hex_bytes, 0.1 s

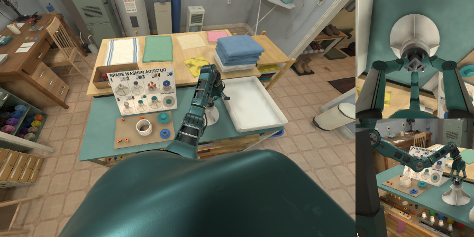R 205 612 493, -5 100 5, -99 -4 -12, 34, tips 0 -24 152, 23 13 152, -22 12 151. Camera 767, 0 86 50, 100 0 0

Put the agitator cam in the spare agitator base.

7FE7FF821800800800E08800800800800800800800800800
